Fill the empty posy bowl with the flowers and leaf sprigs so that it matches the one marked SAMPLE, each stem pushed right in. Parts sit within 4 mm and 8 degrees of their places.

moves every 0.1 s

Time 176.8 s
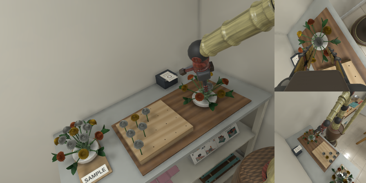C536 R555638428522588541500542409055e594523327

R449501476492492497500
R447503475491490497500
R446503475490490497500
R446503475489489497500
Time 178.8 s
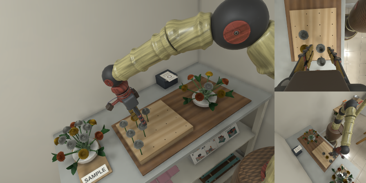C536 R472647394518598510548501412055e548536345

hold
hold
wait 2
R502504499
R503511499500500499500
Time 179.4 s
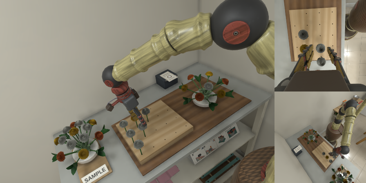C536 R473648394518598510548500412055e548537345

R503521499
R502526499
R502523499
R502514499
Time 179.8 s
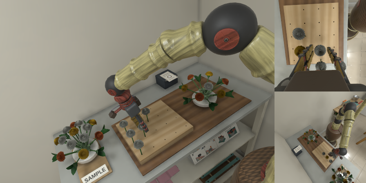C536 R473658394519598510548500412055e544540347

R501505499
hold
R501498499
R501498499500499500479
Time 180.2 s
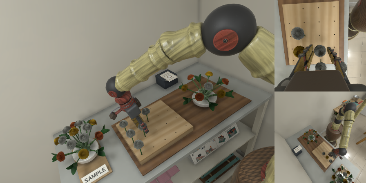C536 R473659394519598510548500412055e544540347

hold
hold
hold
hold
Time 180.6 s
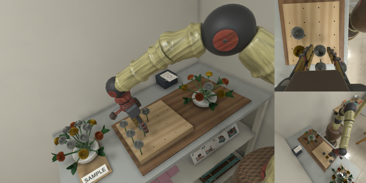C536 R473659394519598510549500413053e544540347

hold
hold
hold
hold
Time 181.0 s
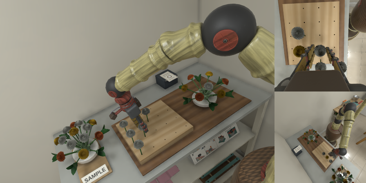C536 R473659394519598510549500413044e544540347

hold
R502497500
R502494500
R501489499
R501482499
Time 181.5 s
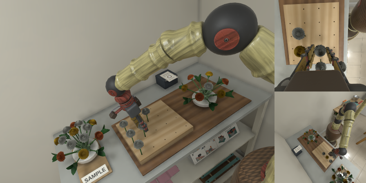C536 R473658394519598510549500413044e545540346

R501475499
R502471499
R502471499
R501478499
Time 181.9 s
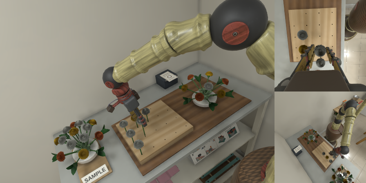C536 R473647394519598510549500413044e548536345

R501485499
R501493499
hold
hold
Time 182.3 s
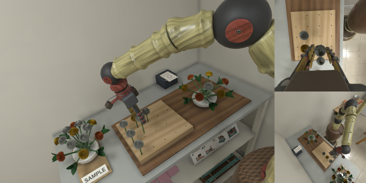C536 R473644394519598510549500413044e549536344

R506496503
R511494507
R520491515499500500500
R528488522499498499500
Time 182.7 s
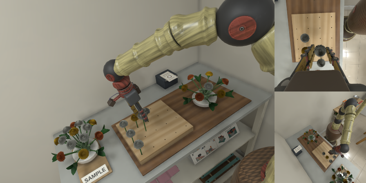C536 R477642397519598510549499413044e552534345

R535484530498496497500
R539482535497494495500
R540482538496492494500
R540482540496491493500
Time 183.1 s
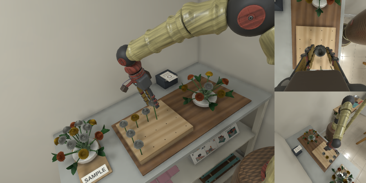C536 R492636411523597507556493417044e558532349

R540482540496490493500
R541482540495490493500
R541482540495490493500
R541482540495491492500
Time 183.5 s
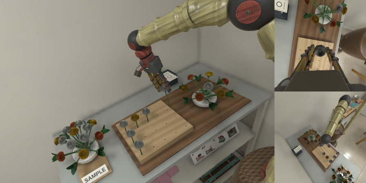C536 R509629427530595503565481427044e562532356

R541483540495490492500
R540484540494490493500
R541484540494490493500
R542487540494491493500
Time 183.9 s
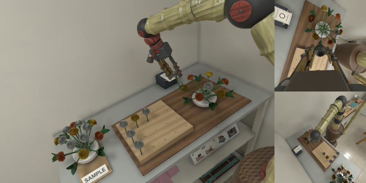C536 R526623444539592499572469439044e564534364

R541494539494491493500
R539502537495492494500
R532513531496493495500
R525522523498495497500
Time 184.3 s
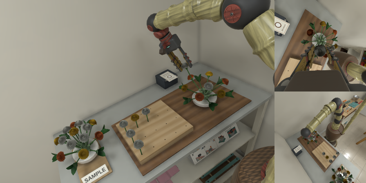C536 R541624458545589495576459450044e566539374

R519530514499497498500
R515531508499498499500
R511525503
R507516500
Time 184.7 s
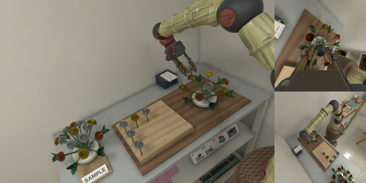C536 R548637463548588495576456453044e566542379

R504506498
hold
hold
hold
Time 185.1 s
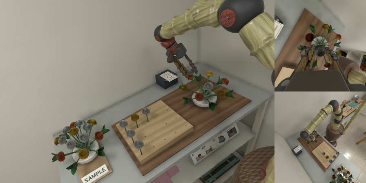C536 R549638462547588495577456453044e566542379

R501499500
hold
hold
hold
R502501499
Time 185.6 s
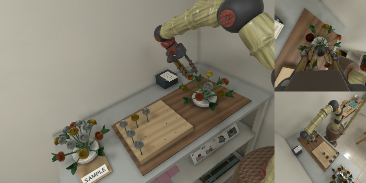C536 R549639463547588495577456453044e566542379

R503503499
R504505498
R504505498
R504505497
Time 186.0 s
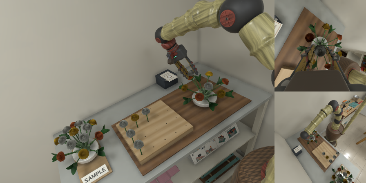C536 R550641462547588495577456453044e566543379

R504504498
R503502498
hold
hold
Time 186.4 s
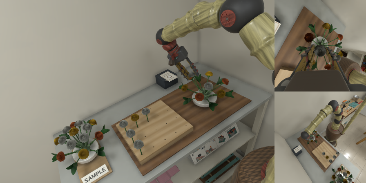C536 R550643462547588495577456453044e567543379

hold
R503501498
R504504498
R505507497
R505508497
